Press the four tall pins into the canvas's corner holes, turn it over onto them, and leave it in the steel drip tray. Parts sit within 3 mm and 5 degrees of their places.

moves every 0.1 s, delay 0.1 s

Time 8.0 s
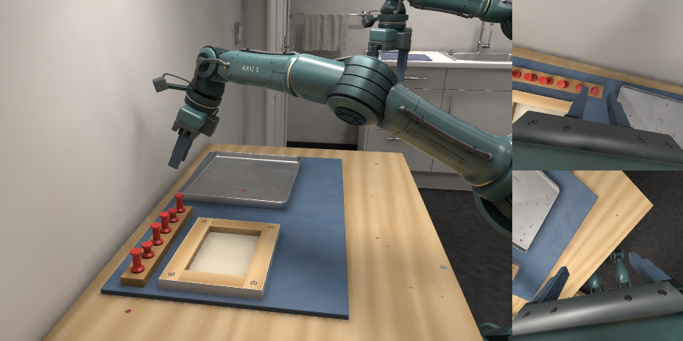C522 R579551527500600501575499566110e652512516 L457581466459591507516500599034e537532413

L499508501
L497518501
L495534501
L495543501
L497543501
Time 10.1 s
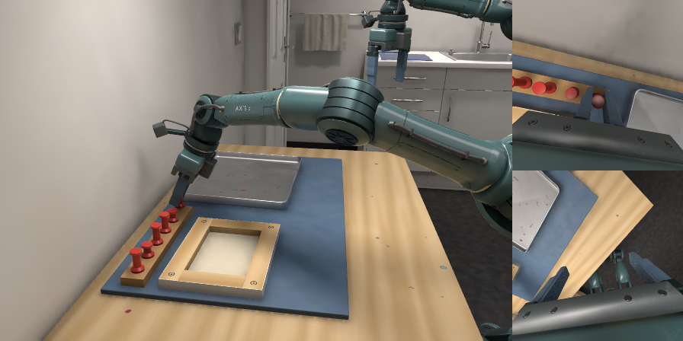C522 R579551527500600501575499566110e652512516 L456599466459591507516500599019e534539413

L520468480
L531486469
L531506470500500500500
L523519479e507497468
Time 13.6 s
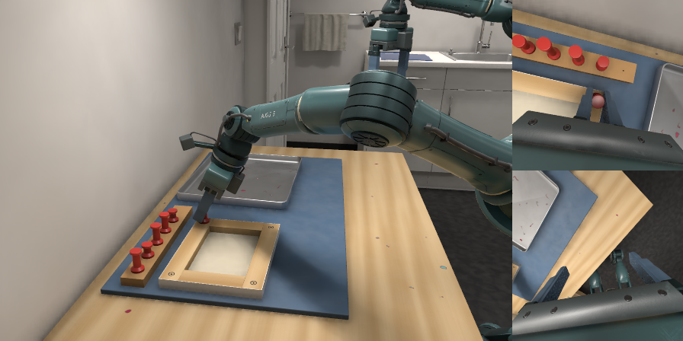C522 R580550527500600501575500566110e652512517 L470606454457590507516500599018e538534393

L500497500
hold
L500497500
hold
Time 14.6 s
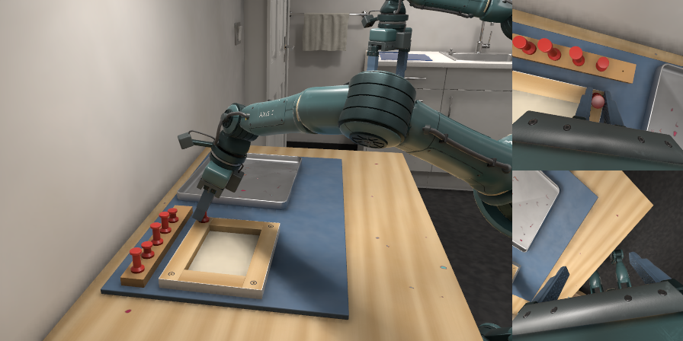C522 R579550527500600501575499566110e652512516 L470605454458590507516500599029e538534393

hold
L500496500
L500488500
L494478497
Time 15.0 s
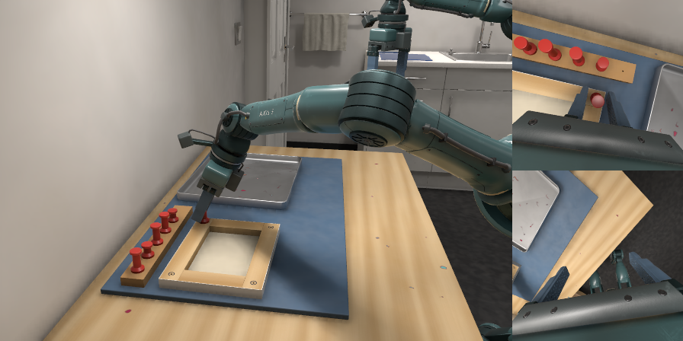C522 R579551527500600501575499566110e652512516 L470603454458591506516500599034e538534393

L484471491
L471475485501500499500
L460488480
L462501481
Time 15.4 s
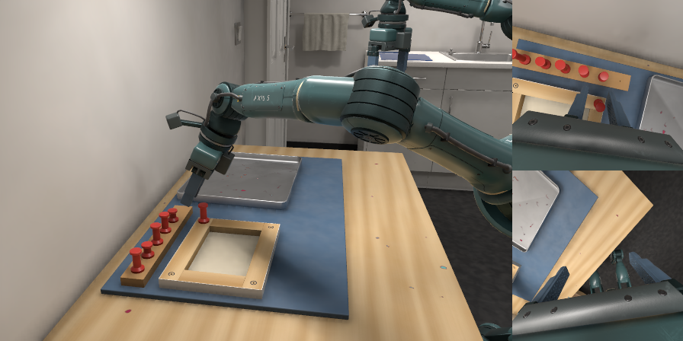C522 R579550527500600501575500566110e652512516 L461593449459591507516500599034e537535394

L477508488
L490508495
L496506498
hold
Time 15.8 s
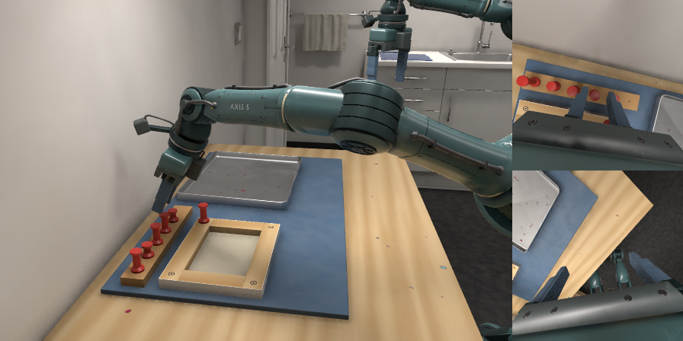C522 R579550527500600501575499566110e652512516 L452596445459591507516500599034e535538396

hold
L500501500
hold
hold
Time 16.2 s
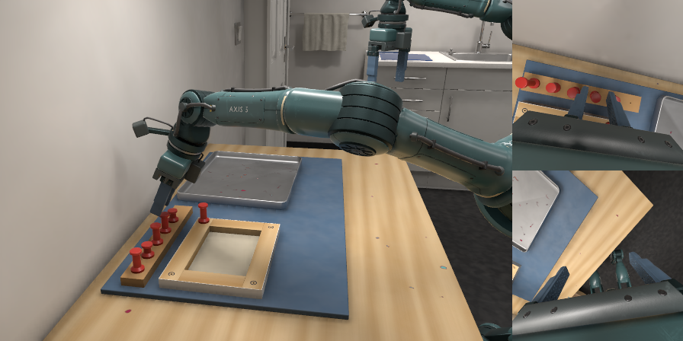C522 R579550527500600501575499566110e652512516 L452596444458591507516500599034e535539396

hold
L501504500
L501510500
L500517499
L500520500
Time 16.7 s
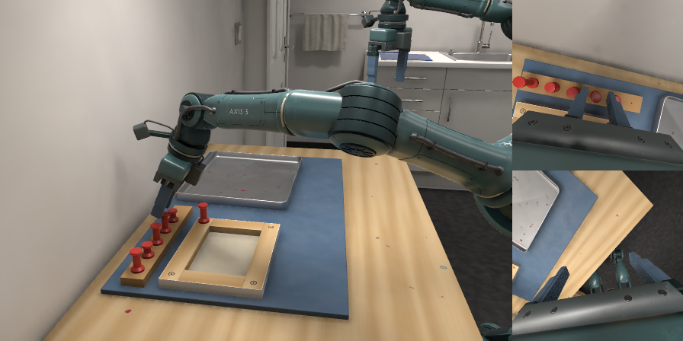C522 R579551527500600501575499566110e652512516 L452599444458591507516500599034e535540396

L500518500
L500514500
L500507500
hold
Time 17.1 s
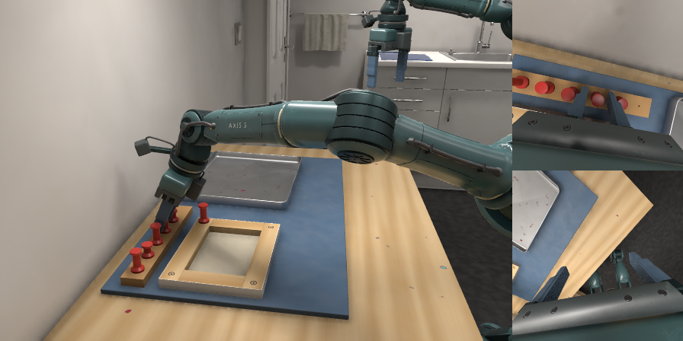C522 R579551527500600501575499566110e652512516 L452606444458591507516500599034e534541396

hold
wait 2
L500500500500500500466
hold
hold
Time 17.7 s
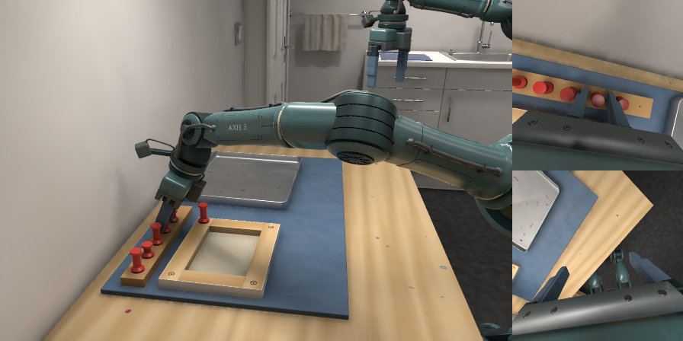C522 R579551527500600501575499566110e652512516 L452606444458591507516500599024e534541396

hold
hold
hold
L500496500
L500490500
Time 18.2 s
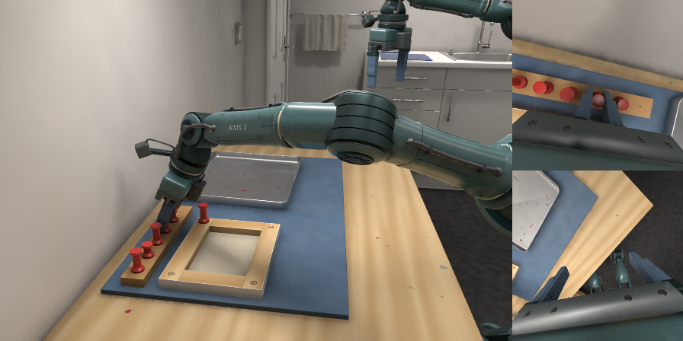C522 R579551527500600501575499566110e652512516 L452606444458591507516500599018e534541396

L501477499
L501464496
L504463484
L508474468
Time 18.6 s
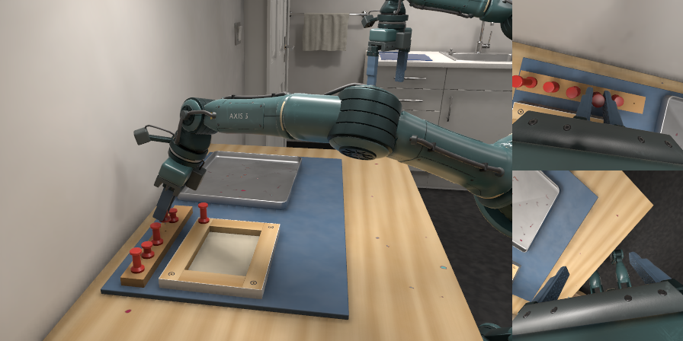C522 R579551527500600501575499566110e652512516 L452595443458591507516500599018e536538393

L511488454
L513496449
L513500448e516517451
L513501447e515525454
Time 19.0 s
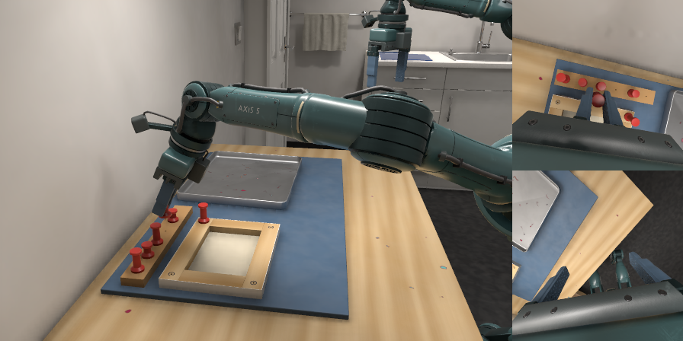C522 R579551527500600501575500566110e652512516 L457590425458591508516499599018e542542374

L512508454e511538460
L509519466e505550471
L505524481e499553485
L502520492
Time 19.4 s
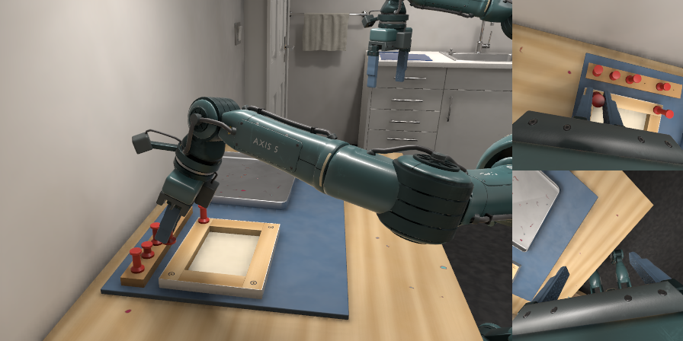C522 R579551527500600501575500566110e652511517 L461594408458591508517499599018e544561361

L501513498
L500508499
Le500502500
L500501500
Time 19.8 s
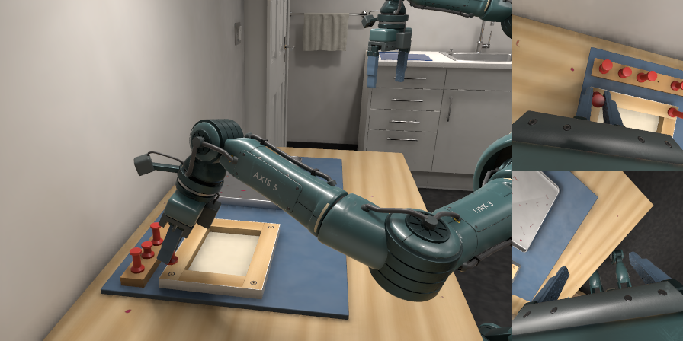C522 R579551527500600501575499566110e652511517 L462599407459591507517500599018e544569361

hold
hold
hold
L499503501
L499505502
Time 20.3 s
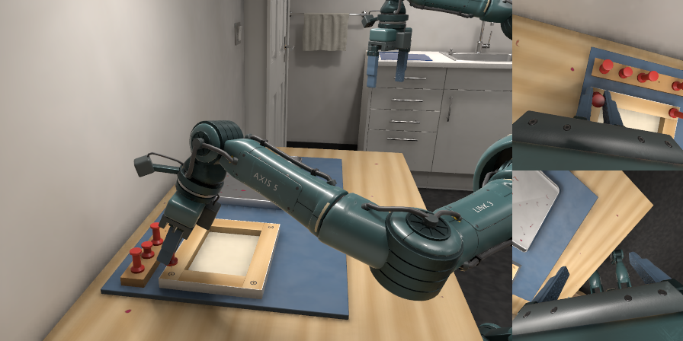C522 R579550527500600501575499566110e652512516 L462599407458591507516500599018e544568361

L499506501
L500506500
L500506500e498510502
Re499501499 L500506500e500505500
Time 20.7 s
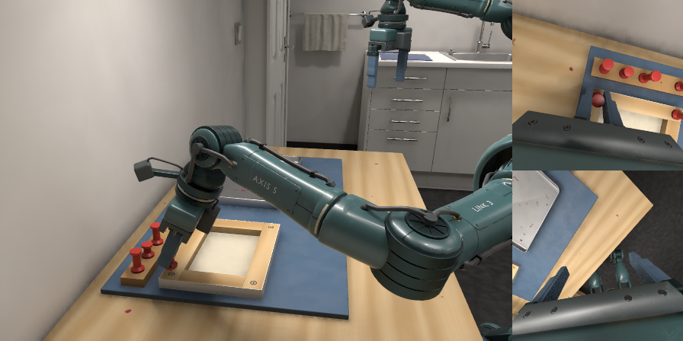C522 R579551527500600501575499566110e652512516 L462602408459591507516500599018e543571361

L500505500e500504500
L500506500
hold
hold
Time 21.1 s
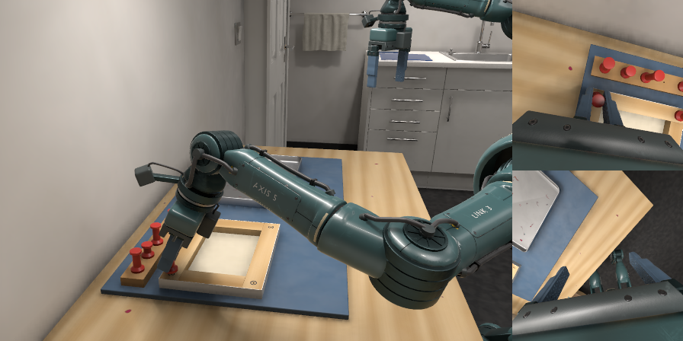C522 R579550527500600501575500566110e652511516 L461603408458591507516500599018e543572361

L500504500
hold
L500505500
L500508500
L500512500
L500514500
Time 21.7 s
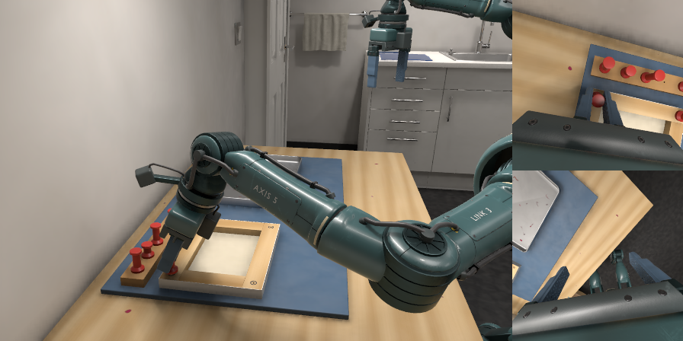C522 R580550527500600501575500566110e652511516 L462604408458590507516500599018e543574361

L500517500
L500519500
L500519499
L500517499
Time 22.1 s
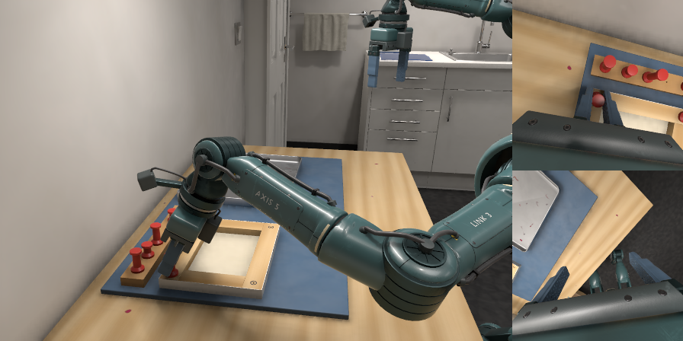C522 R580550527500600501575500566110e652511516 L462605408457590507516500599018e544576362

L500516500
L500511500
L500506499
L500501499
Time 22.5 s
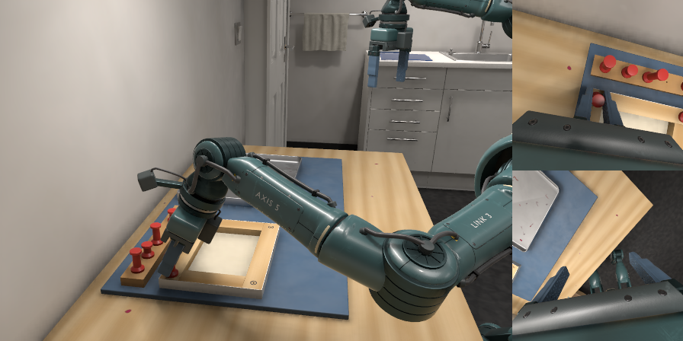C522 R580551527500600501575500566110e652511516 L461605408457590507516500599018e544576362

L500498499
L500497500
L500497500
hold
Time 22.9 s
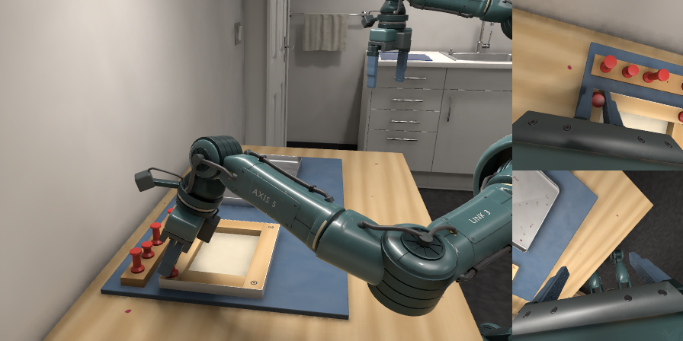C522 R579551527500600501575499566110e652511516 L461605408459591507516500599018e543573361

hold
L500499500
L500499500500500500516
hold
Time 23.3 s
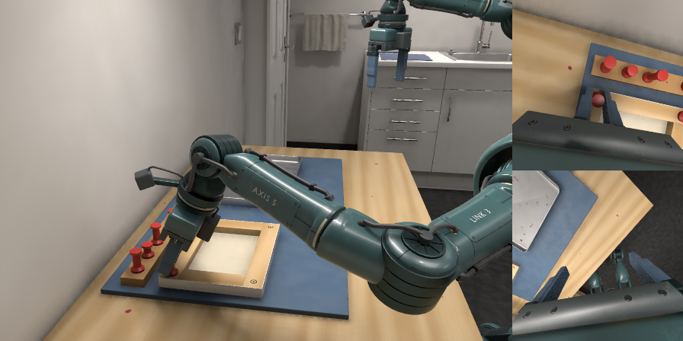C522 R579550527500600501575499566110e652511516 L461605408458591507516500599018e543573361

hold
hold
L500498500
L500491500
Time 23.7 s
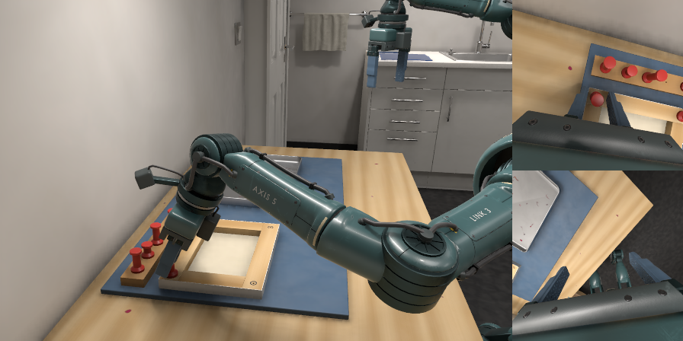C522 R579550527500600501575499566110e652511516 L461604408458591507516500599034e543572361

L498483500e501465499
L491474502e502443505
L483472504
L472481509e492448533
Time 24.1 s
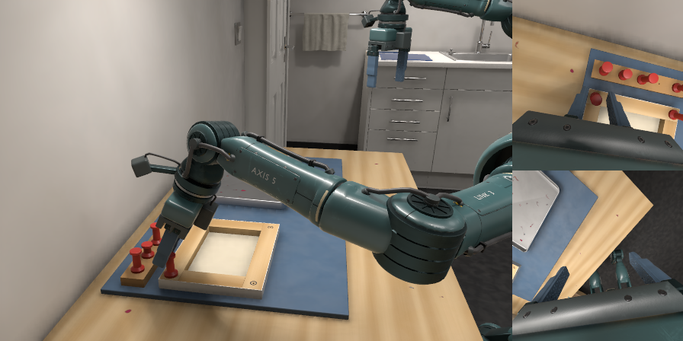C522 R579551527500600501575499566110e652511516 L459596408458591507516500599034e544553364

L465493510e487460544
L472503509
L485509504
L495509500
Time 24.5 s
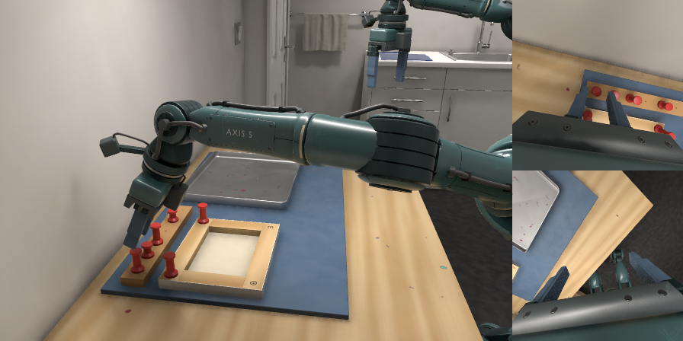C522 R579551527500600501575499566110e652512516 L448594411459591506516500599034e540543377

L498505499
hold
hold
hold
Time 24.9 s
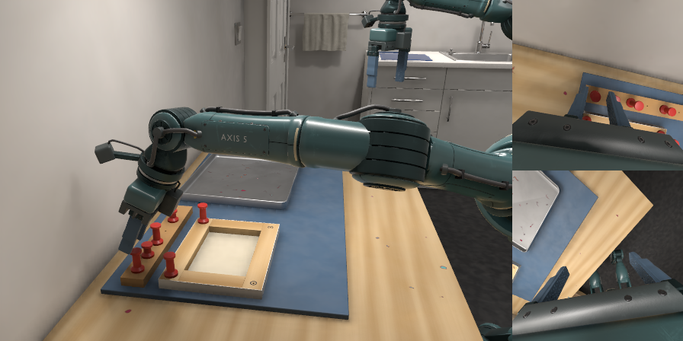C522 R579551527500600501575499566110e652512516 L447596411458591507516500599034e539544378

hold
hold
L501501499
hold
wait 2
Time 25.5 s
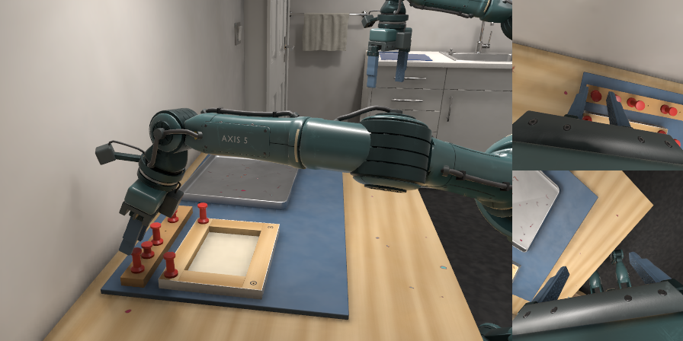C522 R579551527500600501575499566110e652512516 L447596411458591507516500599034e539544377

L500505500
L500510500
L500517499
L500520500
L500519500
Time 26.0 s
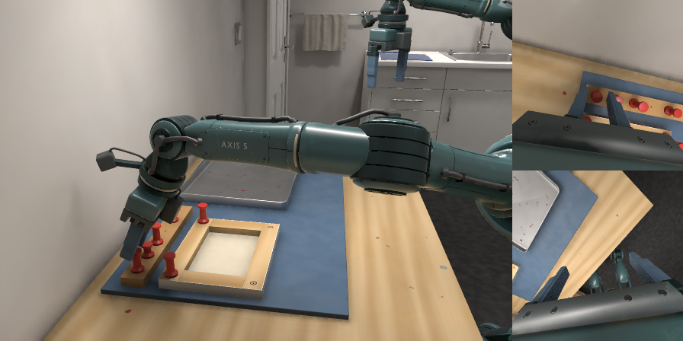C522 R579551527500600501575499566110e652512516 L447601411459591506516500599034e538546377

L500513500
L500507500
hold
hold
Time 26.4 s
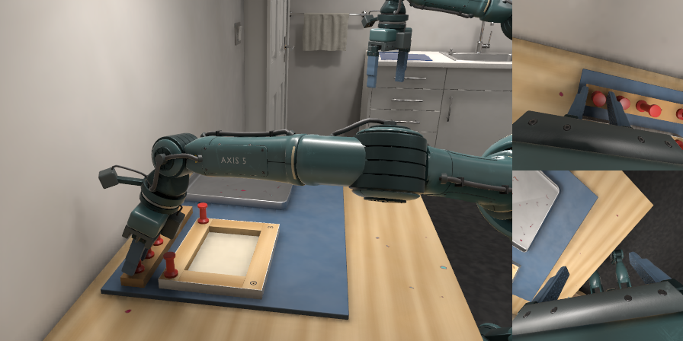C522 R579550527500600501575499566110e652512516 L447606411458591506516500599034e538547377

hold
hold
L500500500500500500466
hold
hold
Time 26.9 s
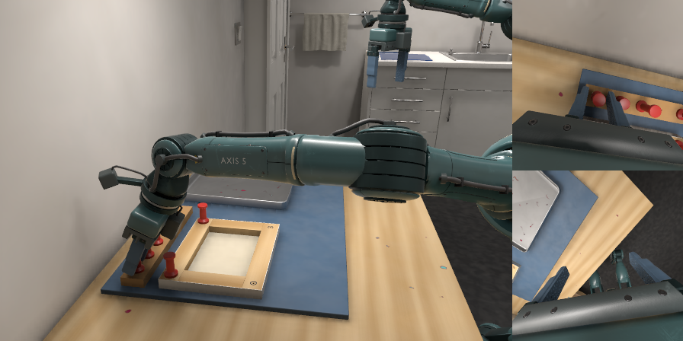C522 R579551527500600501575499566110e652512516 L447606411458591507516500599024e538547377

hold
L500499500
L500493500
L501484499
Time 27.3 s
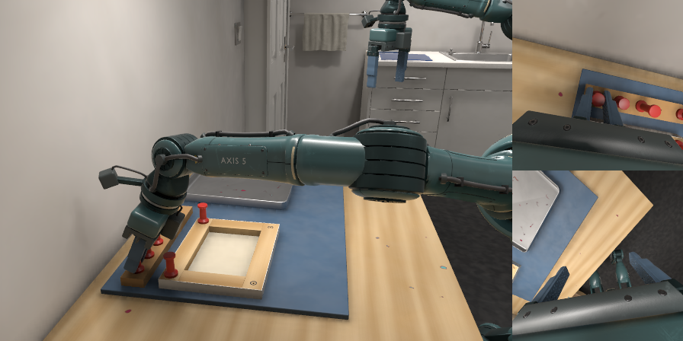C522 R579551527500600501575499566110e652512516 L447606411459591507516500599019e538547377

L503470499
L508462498
L519469496e511499480
L530483492e515513466
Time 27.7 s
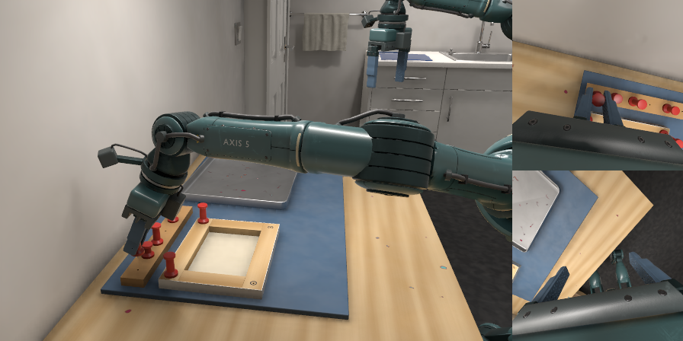C522 R579551527500600501575499566110e652512516 L449593410458591507516500599019e541544373

L533494491
L530498493
L526500495e510520479
L524501496e512507483
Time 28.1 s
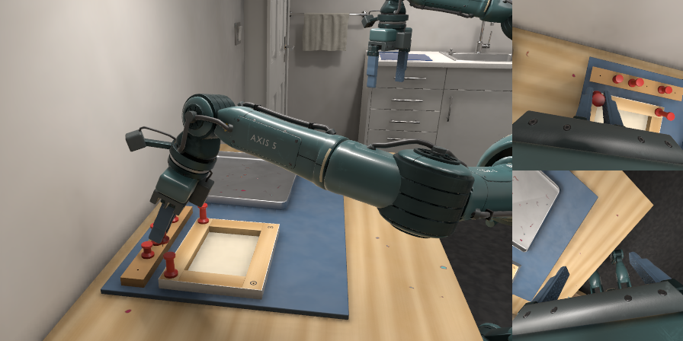C522 R579551527500600501575500566110e652512516 L462590408458590507516500599019e546554360

L526501496e517493483
L535500494e527479479
L545500491500500500500
L551501488
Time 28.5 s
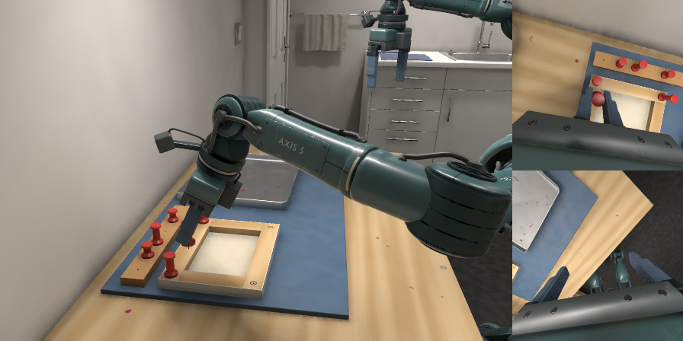C522 R579551527500600501575499566110e652511516 L474590406458590507516500599019e557546352

L551503489
L541512492
L528521495
L514522497
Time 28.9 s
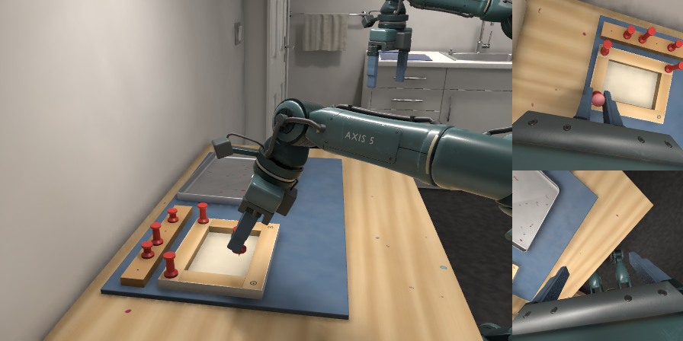C522 R579551527500600501575500566110e652511516 L492592402458590507516500599019e570540346

L505517499
L500510500499500500500
L499505500
L500502500
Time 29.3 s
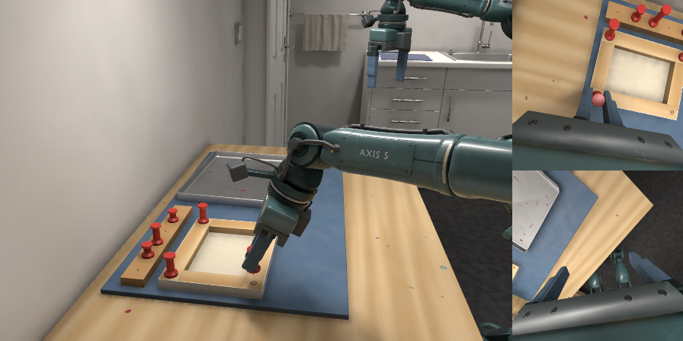C522 R579551527500600501575499566110e652511516 L496599401458591507516500599019e572540345

L500501500
hold
hold
hold
L500502501
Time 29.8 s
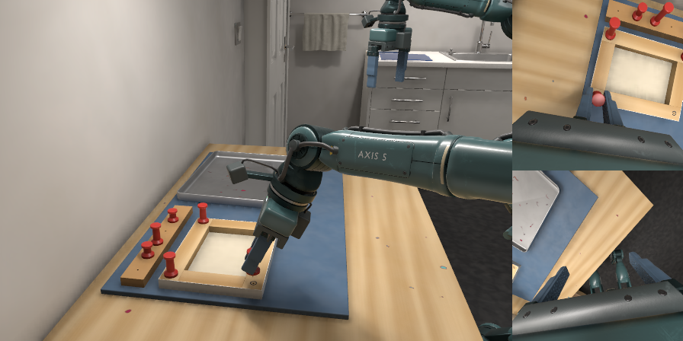C522 R579551527500600501575499566110e652511516 L496600401458591507516500599019e572540345

L500504501
L500506501
L500506501
L500506500
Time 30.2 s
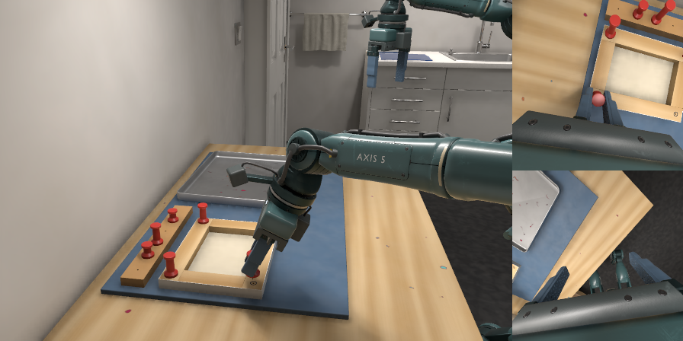C522 R579551527500600501575499566110e652511516 L496602402458591507516500599019e571540345

L500506500
L500506500
L500505500
L500504500
